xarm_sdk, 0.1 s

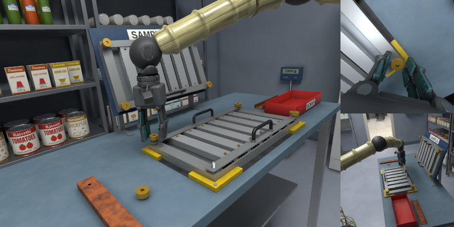R 919 16 61, 1 0 -100, 97 23 1, 40. Base. Camera 577 499 295, 48 -83 -29, -87 -48 -8
arm.set_servo_cartesian([919.4, 15.7, 60.8, 179.5, -0.1, 103.4])
arm.set_gripper_position(304)
base.move(0.0, 0.0, 0.0)

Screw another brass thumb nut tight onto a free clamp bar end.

arm.set_servo_cartesian([918.8, 16.2, 60.8, 179.8, 0.3, 129.9])
